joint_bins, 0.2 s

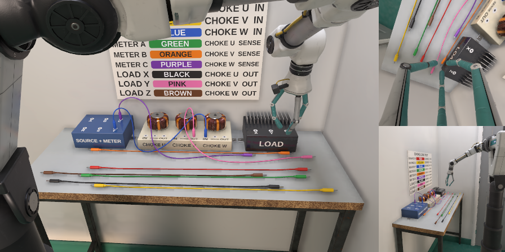R joints 22 97 -53 95 93 -50 11, 381 -702 136, 15 -2 -99, 97 -18 15, 26, tips 0 -19 200, 17 10 200, -16 9 199. Torso joints 542. Base. Camera -383 -293 616, 86 -10 -50, -14 -99 -3

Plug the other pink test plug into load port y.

128 117 128 95 142 124 96 38 128 128 128 128 128 128 128 128 128 128 128 128 128
